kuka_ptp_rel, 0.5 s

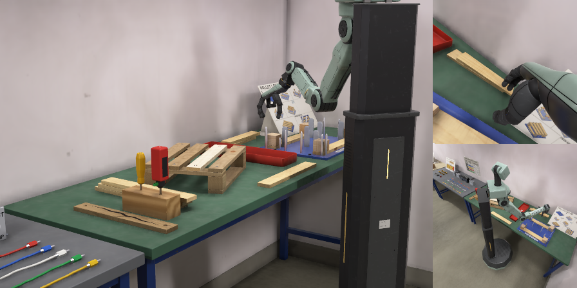R joints 1 34 81 23 -86 -36, 746 79 991, -1 -1 -100, 77 63 -1, 70, tips 20 12 148, 31 100 150, 8 100 150, -13 48 79. Torso joints 714. Base. Camera -2083 1261 1496, 93 -30 -21, -30 -95 0

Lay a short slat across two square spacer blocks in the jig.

PTP_REL {A1 -9.13, A2 6.50, A3 -18.37, A4 -3.35, A5 13.97, A6 3.48}
GRIP(70.0)
